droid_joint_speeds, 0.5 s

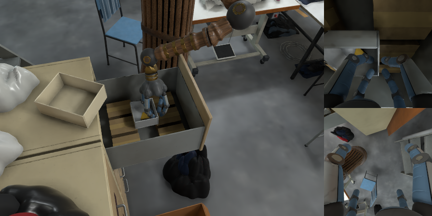R joints -32 116 71 111 63 98 -158, 535 -455 1662, 7 4 -100, -28 -96 -6, 195, tips 0 -110 179, 109 0 179, 0 109 179, -109 0 179. L joints 56 77 -124 108 38 -73 72, 645 363 1090, 31 31 -90, -95 5 -31, 37, tips 0 27 179, 30 0 179, 0 -30 179, -30 0 179. Torso joints 692. Camera 1273 740 2091, -53 -29 -80, -50 87 2

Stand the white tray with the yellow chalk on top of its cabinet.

[0.00, 0.00, 0.00, 0.00, 0.00, 0.00, 0.00, 0.00, 0.000, 0.000, 0.000, 0.000, 0.000, 0.000, 0.000, 0.000, 0.000, 0.000, 0.000, 0.000, 0.00, -0.01, 0.00, -0.01, 0.00, 0.00, 0.00, 0.90, 0.000, -0.016, 0.000, -0.015, 0.000, 0.000, 0.000, 0.014, 0.000, 0.014, 0.000, 0.000, 0.000]
